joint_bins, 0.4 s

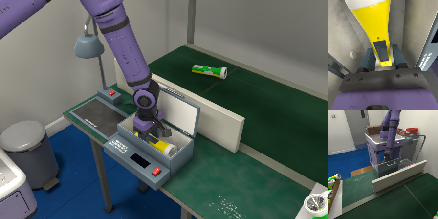R joints 13 58 -13 107 37 19 34, 751 -302 796, 0 -1 -100, -100 -1 0, 44. Camera 230 -844 1529, 58 52 -63, 67 -75 -1

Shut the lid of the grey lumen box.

112 101 106 135 116 156 141 120
